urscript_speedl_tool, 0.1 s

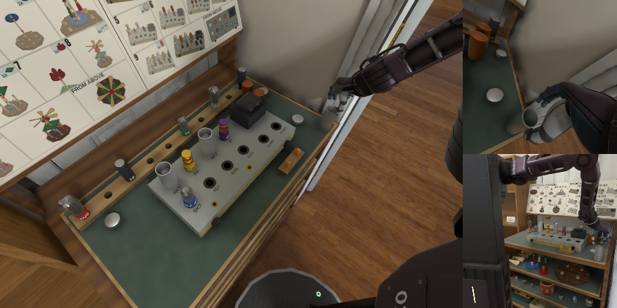R 308 500 520, 0 100 0, 1 0 100, 50, tips 13 8 105, 20 71 105, 5 71 106, -9 34 55, -18 33 50. Base. Camera 614, -1 83 56, 100 1 0

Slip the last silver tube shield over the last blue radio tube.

speedl(in_tool([0.005, 0.007, 0.110, 0.00, 0.00, 0.00]), a=5)
rq_move(98)
set_thumb([0.000, 0.000, 0.000])
set_index([0.000, 0.000, 0.000])
set_middle([0.000, 0.000, 0.000])
set_ring([0.000, 0.000, 0.000])
set_little([0.000, 0.000, 0.000])
set_base([0.000, 0.000, 0.00])
